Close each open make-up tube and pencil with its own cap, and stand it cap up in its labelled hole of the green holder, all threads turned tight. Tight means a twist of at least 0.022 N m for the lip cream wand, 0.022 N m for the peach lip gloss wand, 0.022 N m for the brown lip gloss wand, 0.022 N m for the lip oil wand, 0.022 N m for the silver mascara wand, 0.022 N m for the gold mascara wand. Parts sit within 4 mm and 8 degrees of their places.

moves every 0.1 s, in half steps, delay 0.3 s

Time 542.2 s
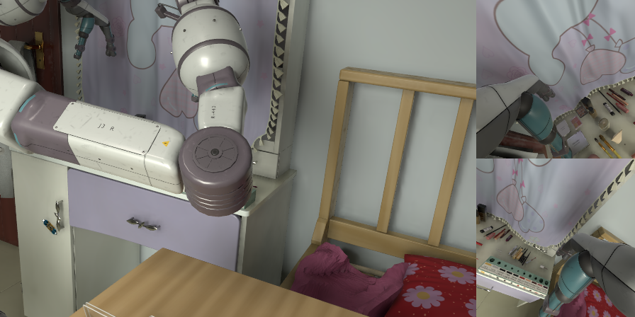C519 R488560550500600501554500584119t521486652i530630654m506630655e494570434 L386557654500600500445500416119t522514652i530370654m506370654e267549646

hold
B500498500
B501494500
B502488501
B503482502
B503476502
B503471502
B504467502
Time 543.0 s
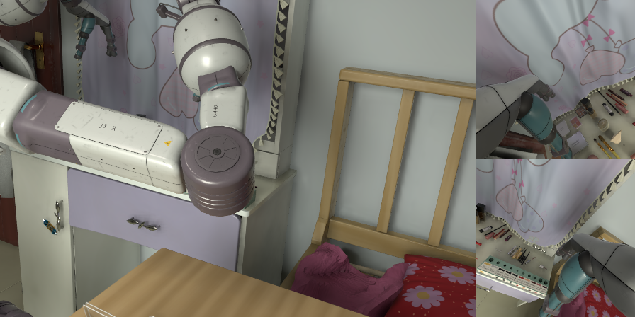C519 R489560549500600501554499584119t521486652i530630654m506630655e496570433 L388557654500600500446500416119t522514652i530370654m506370654e269549645

B505464503
B505462503
B505461503
B505462503
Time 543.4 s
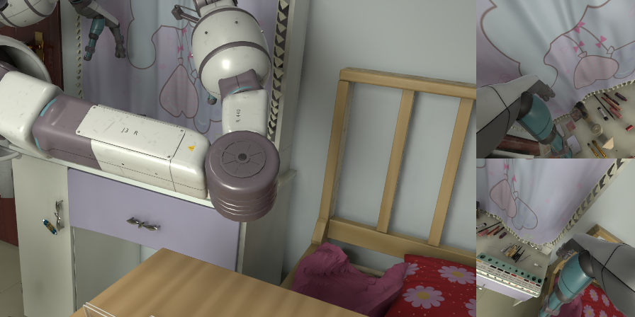C519 R497560546500600501554500584119t521486652i530630654m506630655e506570429 L395557650500600500446500416119t522514652i530370654m506370654e278550640

B505463503
B505465503
B505468503
B504473502
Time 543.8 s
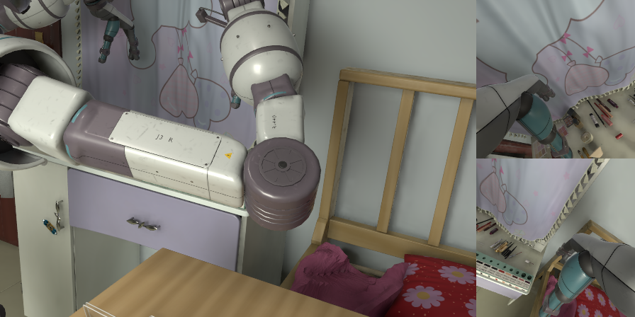C519 R513560540500600501553500585119t521486652i530630654m506630655e521570424 L410557643500600500447500415119t522514652i530370654m506370654e291549633

B503478502
B502484501
B501490501
hold
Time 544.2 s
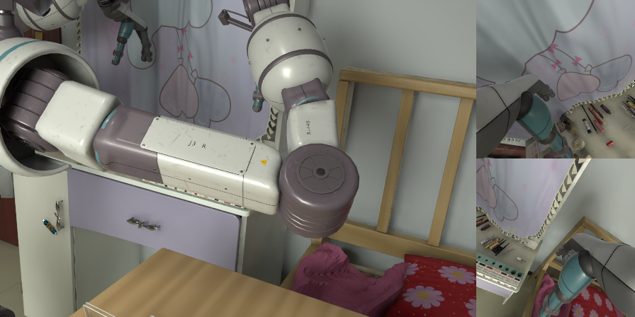C519 R524560536500600501552500585119t521486652i530630654m506630655e533570420 L421557638500600500447500415119t522514652i530370654m506370654e302549627

hold
hold
hold
hold
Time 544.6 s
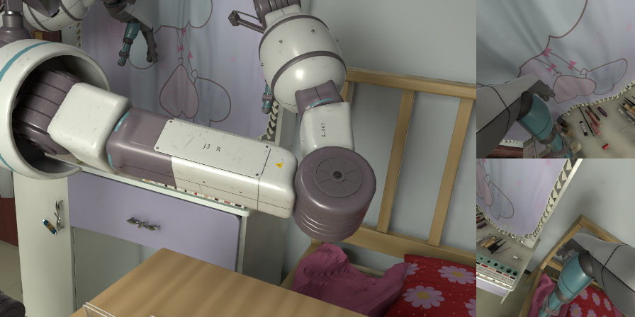C519 R528560534499600501552500585119t521486652i530630654m506630655e538570419 L425557636500600500448500415119t522514652i530370654m506370654e306549625

hold
R500496500 L500496500
R500488500e498486496 L498488501e510508502
R499476498e498472495 L499474498e516510502
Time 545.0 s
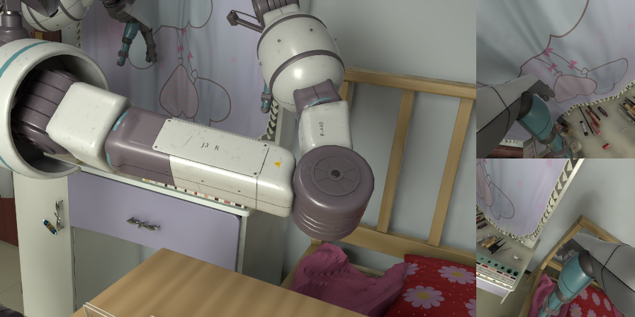C519 R528560534500600501552500585119t521486652i530630654m506630655e537570419 L424557637500600500448500415119t522514652i530370654m506370654e305549625

R499464498e497460493 L499464498e519500498
R497456499e497454497 L499456498e516486497
R500446500502500499500e497450499 L500446500e516478497
R500438500e501452506 L500440500502500499500e521474497
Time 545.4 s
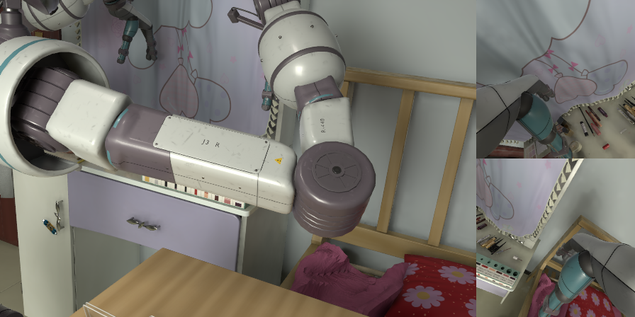C519 R528557534500600501552500585119t521486652i530630654m506630655e537567418 L424555636500600500448500415119t522514652i530370654m506370654e307550625

R500444500e501458508 L500444500e516474497
R500456500e501462506 L500456500e514474496
R500464500e498464501 L500462500e509474496
R500460500e498462501 L500460500e509472496
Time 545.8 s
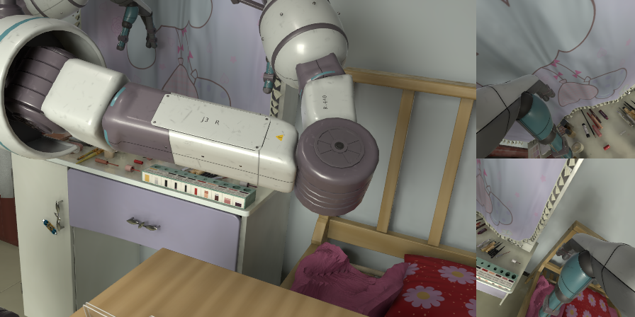C519 R528548534500600501552499585119t521486652i530630654m506630655e537558419 L424545636500600500448500415119t522514652i530370654m506370654e311547624

R500456500e498458501 L500456500e509468496
R500458500e497458499 L500458500e509468496
R500456500e497456499 L500458500e509466496
R500454500e498456501 L500454500e509466496
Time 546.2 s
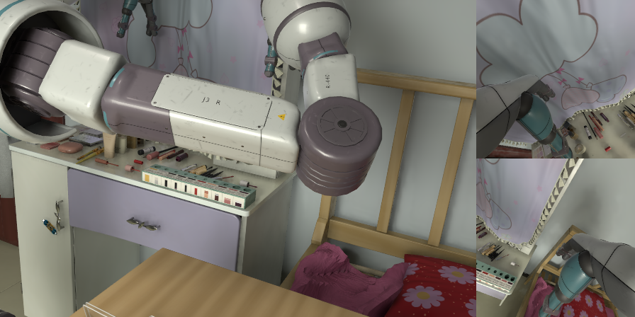C519 R528538534500600501552499585119t521486652i530630654m506630655e537550420 L424535636500600500448501415119t522514652i530370654m506370654e313541624

R500454500e498458501 L500454500e509466496
R500458500e497458499 L500458500e507468495
R500458500e497456497 L500458500e506466493
R500454500e496452495 L500454500e506462493
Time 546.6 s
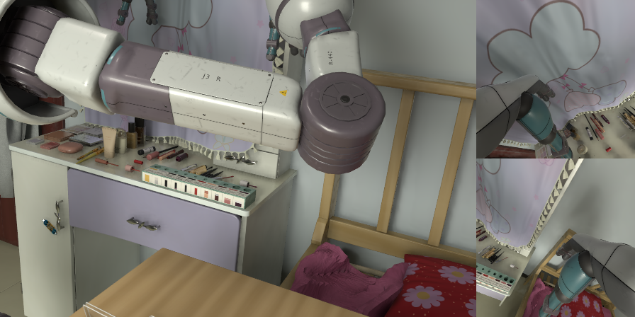C519 R528529534500600501552499585119t521486652i530630654m506630655e537541420 L424526636500600500448500415119t522514652i530370654m506370654e314535623

R500450500e497448497 L500448500e508460492
R499452498e496448495 L500452500e508462492
R500454500e496452495 L500456500e508464492
R500460500e495454493 L500462500e507468490
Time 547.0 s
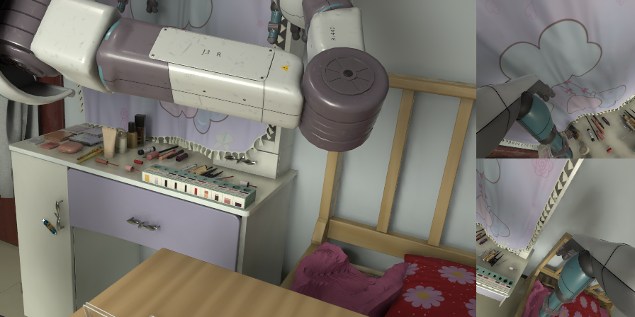C519 R528521534500600502552499585119t521486652i530630654m506630655e536533420 L424518636500600500448501415119t522514652i530370654m506370654e316528622

R501462502e494454492 L500464500e506470489
R500470500e492454486 L500472500e505474487
R501482502e492462486 L501484502e505486487
R501496502498500501500e496480491 L503498501498500501500e509502491
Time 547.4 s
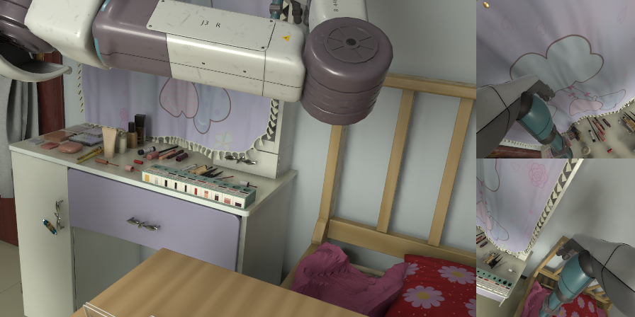C519 R528511534500600501552499585119t521486652i530630654m506630655e535523419 L424507636500600500448500415119t522514652i530370654m506370654e317520620

R503504501e499496498 Le510510498
L501504502
hold
hold
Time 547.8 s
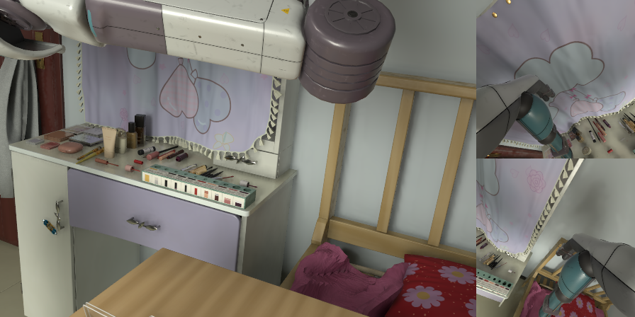C519 R528506534500600501552499585119t521486652i530630654m506630655e534515417 L424504636500600500448500415119t522514652i530370654m506370654e318517617

hold
hold
Li498500500m500512500
Li496500500m500542491
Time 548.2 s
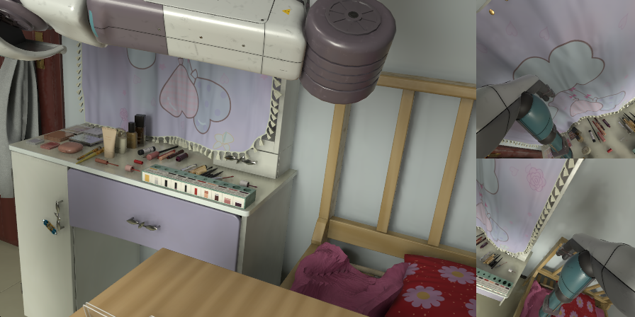C519 R528507534500600500552500585119t521486652i530630654m506630655e534516417 L424504637500600500448500415119t522514652i530370654m506370654e319519618

Li493500499m501567464
Li494500499m502560445
Lm501533454
Lm500510474
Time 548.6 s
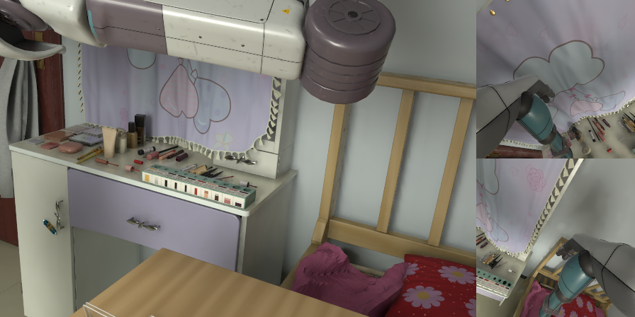C519 R528507534500600501552500585119t521486652i530630654m506630655e534516417 L424504637500600500448500415115t522514652i528371654m506386654e319519618

Lm501503491
Lm501500494
hold
Ri498500500m500490500
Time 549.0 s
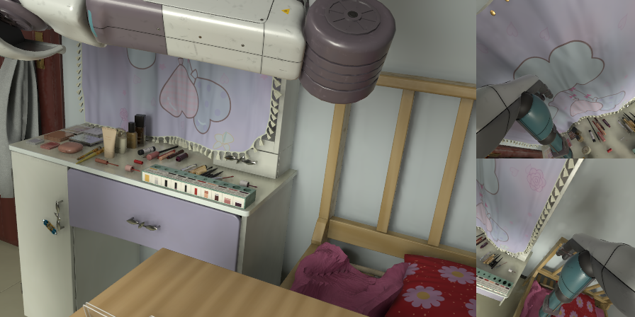C519 R528507534500600501552500585119t521486652i530630654m506630655e534516417 L424504636500600500448500415085t522514652i522371653m508445601e319519618

Ri496500500m500463493
Ri493500499m501435468
Ri493500499m502438450
Rm504463448
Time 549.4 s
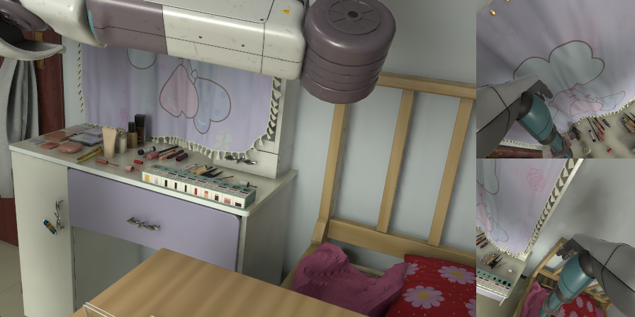C519 R528507534500600501552500585119t521486652i530630654m506630655e534516417 L424504637500600500448500415085t522514652i522371653m509445593e319519618

hold
Rm500498488
Rm500499496
Rm500500498
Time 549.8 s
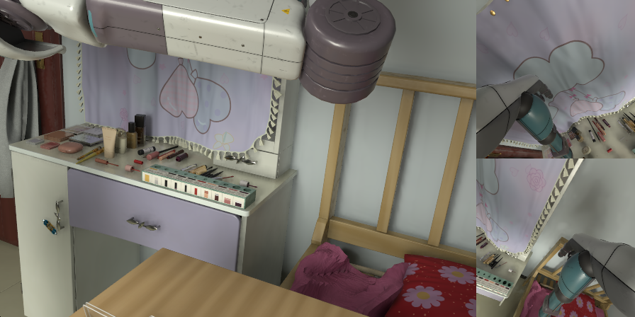C519 R528507534500600501552500585086t521486652i522629653m508557607e534516417 L424504637500600500448500415085t522514652i522371653m509445593e319518618

hold
hold
hold
hold
hold
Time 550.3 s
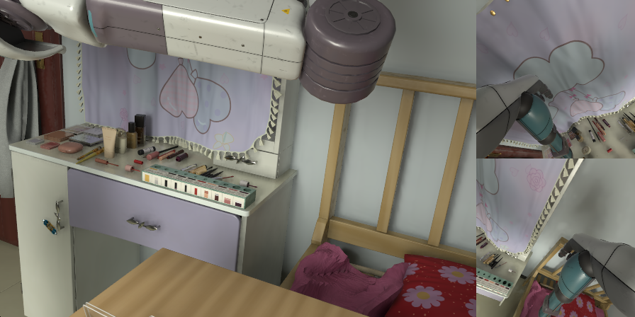C519 R528507534500600501552500585085t521486652i521629653m509555593e534516417 L424504636500600500448500415085t522514652i522371653m509445593e319518618

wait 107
R500510504500502500500t500502500i500492502 L502508495500498500500t500498500i499509502e496496500
R499524512500506500500t500505501i500488502 L504518489500494500500t500495501i499512502e487492499
R499550522501514502500t500508501i500486501 L506536480502486499500t500492501i500514501e478482499
R499570533501520502500t500509501i500488500 L509550472504480498500t500491501i500512500e471474500
R501588541501524502500t500510501i500490500 L512568464504476498500t500490500i500511500e474472501
R501598546501526502500t500511500i500490499 L515576460504474498500t500489500i500508500e483470501
R501602546501528502500t500511500i500494500 L520582461504472498500t500489500i500507500e493464503
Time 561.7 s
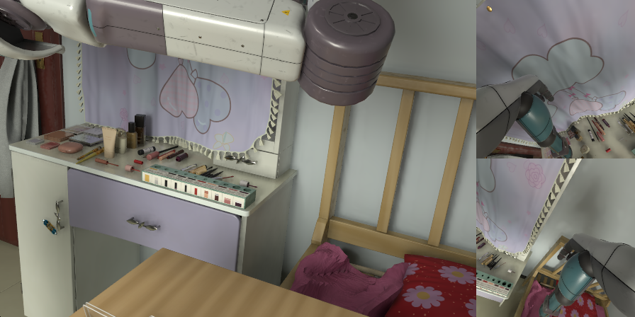C519 R528510536500600501554500584077t522490652i521620655m509555593e534517418 L425506635500600500450500413077t522510652i521380654m509445593e317517618

R499602547499528503500t500511500i500495497 L521582464505472498500t500489500i500505497e508466503
R501602546498528501500t500509498 L523586468504472498500t500493500e517474503
R500600548500528500500t500504500 L524586470503472497500t500496500e528478503
R500602548500528500500t500502499 L525586473503472497500t500497497e535468504
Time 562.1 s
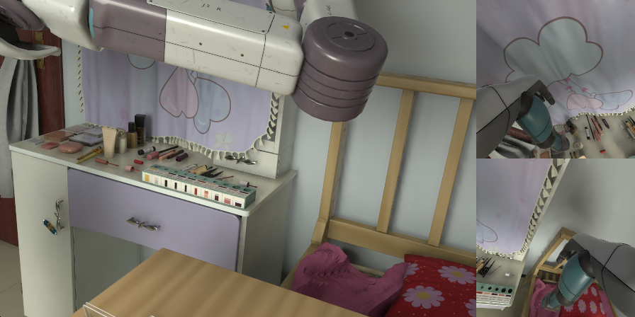C519 R528528544497600501568501573057t522502653i521606654m509555593e534524423 L427520628501600503466503406058t522498653i522393654m509445593e313510618

R499604547501528502500t500502499i500499500 L528590474503472497500t500496499i500503499e545474504
R501602546501528502500t500505500i501495500m500500498 L530588478503472497500t500492500i501508499m500500497e554470502
R501600546499528503500t500500499i500499500m500499500 L532590479503472497500t499500500i500499500m500501500e562470501
R499604547498528501500t500499498i500501500 L532592484505472498500t501501498m500500501e570474500
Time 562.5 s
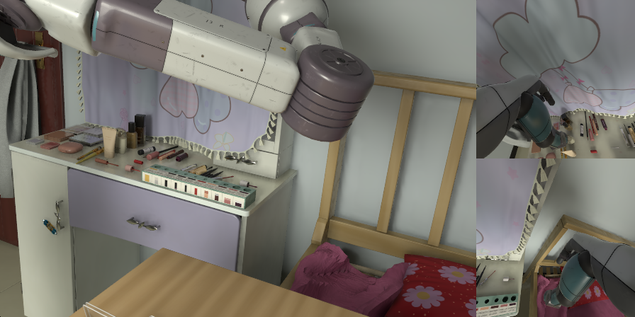C519 R528551554496600501582503557046t522512653i521602651m509555593e533535432 L432540621502600506488506401046t522488653i522398651m509445593e318505619

R500600548498526501500m500500501e484544553 L534594487505472496500t501503498e578488498
R500594544500524500500e490526546 L536596488503472497500t499501498e583494494
R501582537500522500500t497500500e496510539 L538598492503472497500t497500499e584510491
R499558527500518500500t497501500e498500529 L541596495505472496500e588510487
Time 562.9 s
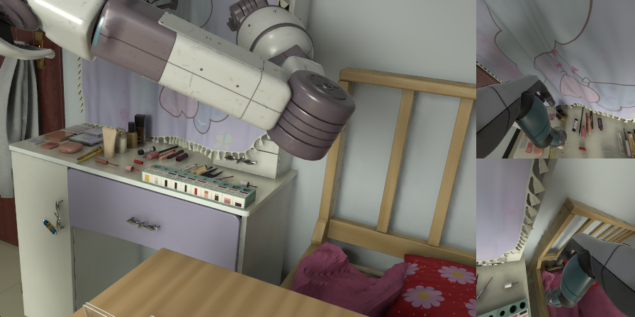C519 R528571564494600501592505540043t522514651i522601651m509554593e529546443 L438558617502600509508509401042t522485652i522399651m509446592e330500619

R500538515500512500500e500496520 L541600495504472494500e583530485
R500516509t499500500e501496508 L543598498504472494500e580552482
L544602500504472494500e574574480
L546606506504472494500e572578475
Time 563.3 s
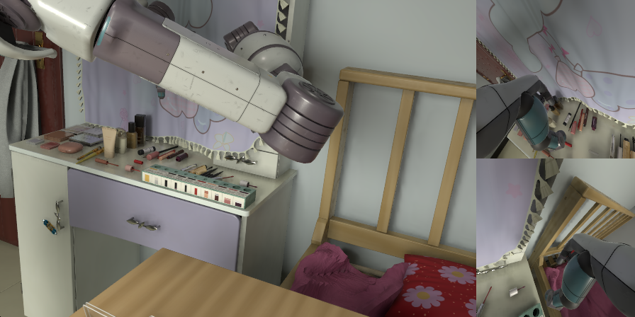C519 R527588571493600501597506525044t520514650i521602651m509554593e528550451 L446578616502599512527511404044t520486650i522397651m509445593e347501617

L548606509504472494500t501500500e569580469
L547606512504474494500e565578465
L544606511504478494500
L535594509504482494500e542580466
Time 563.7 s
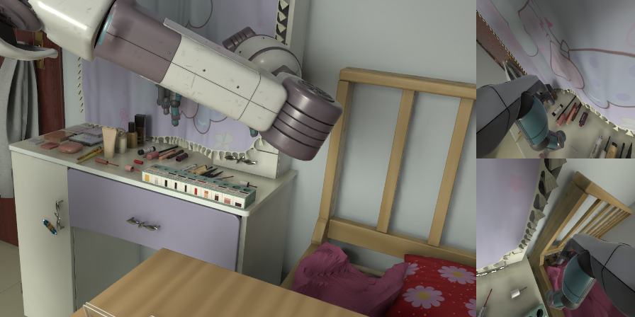C519 R527590572494600502597506523044t519514650i521602651m509554593e528550452 L455599616503599515546512412044t520486650i522397651m509445593e362513613

L523574507502488495500
L511546504501494497500
L503520503t500501500
L500506500
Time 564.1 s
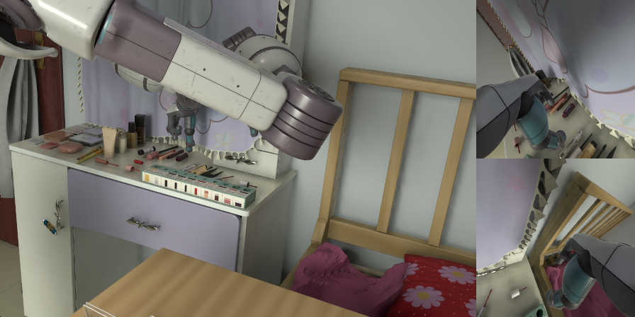C519 R527590572494600502597506523044t519514650i521602651m509554593e528549452 L464619618504598518560512421044t521486650i522397651m509445593e374529606

hold
Lt499500500
hold
hold
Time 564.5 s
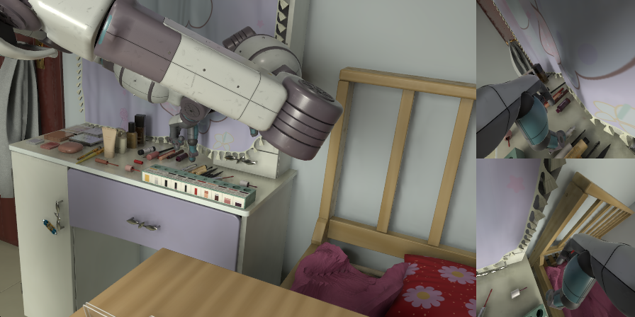C519 R527590572494600502597506523044t519514650i521602651m509554593e528549452 L465626619504598519563512423044t521486650i522397651m509445593e376534604

L501502497t501500500
L500504496
L500508496
L501508497
L500510500
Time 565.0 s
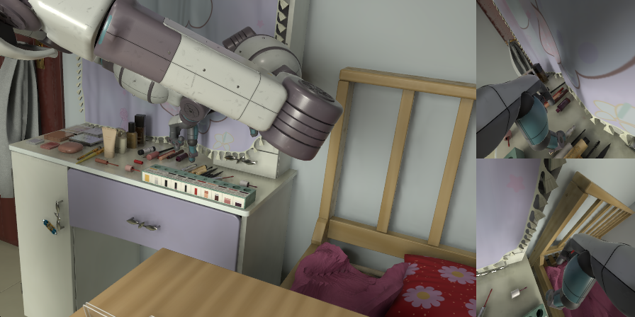C519 R527590572493600502597506523044t519514650i521602651m509554593e528549452 L465626619504598519563512423044t520486650i522397651m509445593e376534604

L500508500
L498510501
L500508500
L500508500
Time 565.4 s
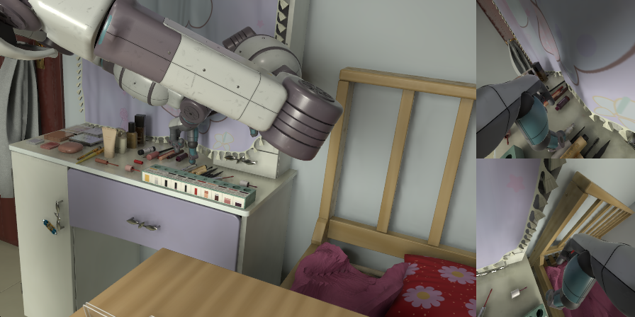C519 R527590572493600502597506523044t519514650i521602651m509554593e528549452 L465628618504598519563512423044t521486650i522397651m509445593e376535603

L500506500
L500506500
L500504500
L500504500
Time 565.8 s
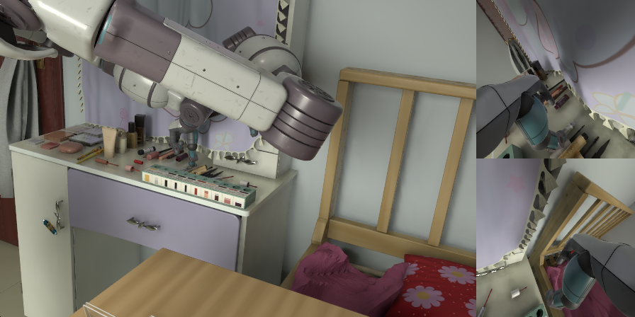C519 R527590572493600502597506523044t519514650i521602651m509554593e528549452 L465629618504598519563512423044t521486650i522397651m509445593e377537603

L500504500
L500504500
Lt502499500
Lt501501500
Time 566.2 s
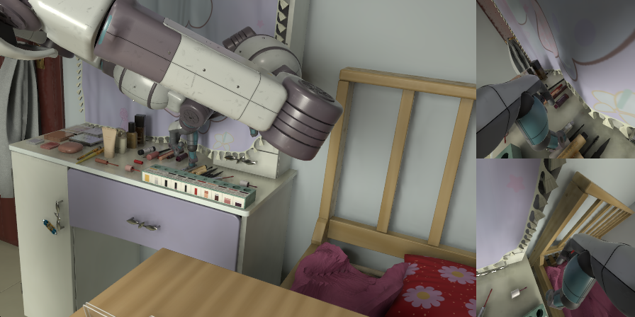C519 R527590572493600502597506523044t519514650i521602651m509554593e528549452 L465630618504598519563512423044t521486650i522397651m509445593e377537603

L500500500t501499500
Lt499501500
Lt498500500
Lt498501500
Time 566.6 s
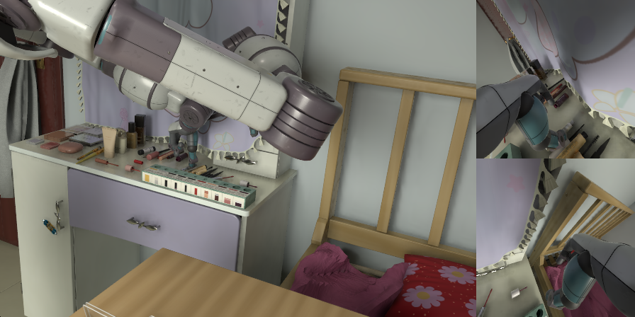C519 R527590572493600502597506523044t519514650i521602651m509554593e528549452 L465631618504598519563512423043t522485650i522397651m509445593e377538603

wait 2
L497500503
L496502506
L492502512
L489502516
L487500519t500499500
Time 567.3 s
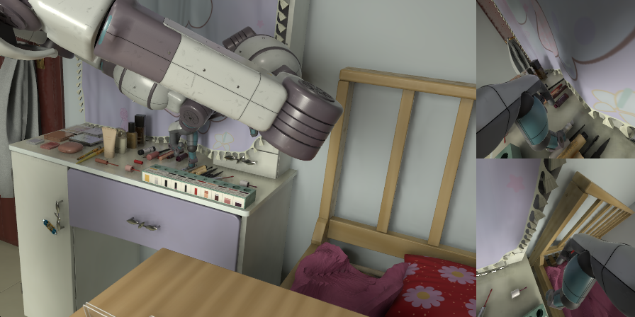C519 R527590572493600502597506523044t519514650i521602651m509554593e528549452 L465631618504598519563512423044t520486650i522397651m509445593e377537603

L486500522t499499500
L485500524
L485502524t499501500
L485500524t500501500
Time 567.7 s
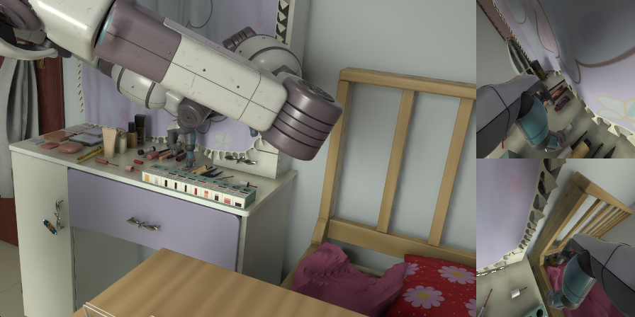C519 R527590572493600502597506523044t519514650i521602651m509554593e528549452 L463631621504598519563512423044t520486650i522397651m509445593e374537604

L486500522
L487500519t499500500e490490507
L489502516t500501500
L494500511t499500500
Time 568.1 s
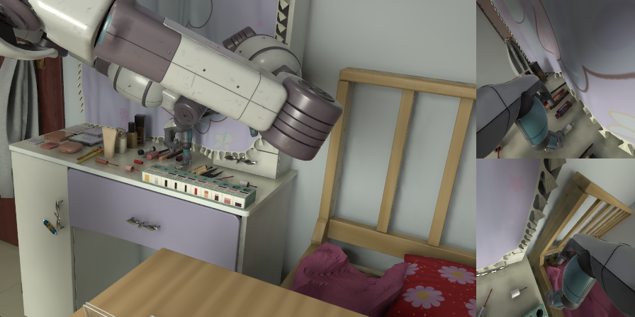C519 R527590572493600502597506523044t519514650i521602651m509554593e528549452 L460631625504598519563512423043t519485650i522397651m509445593e371537605

hold
L498500501
Lt500499500
L500496500
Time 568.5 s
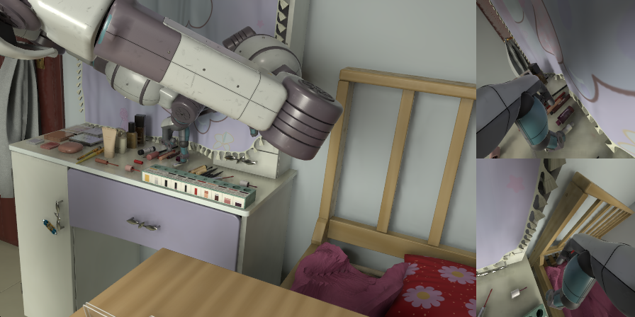C519 R527590572493600502597506523044t519514650i521602651m509554593e528549452 L458631629504598519563512423044t519486650i522397651m509445593e369536606

L502492499t500498499
L500490500t500499499
L500492500t500501500
hold
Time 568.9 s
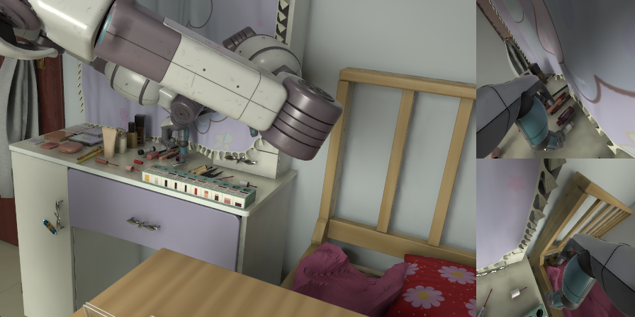C519 R527590572493600502597506523044t519514650i521602651m509554593e528549452 L457631629504598519563512423043t519485650i522397651m509445593e369536607

Lt501501501
Lt501501501
hold
Lt500501500
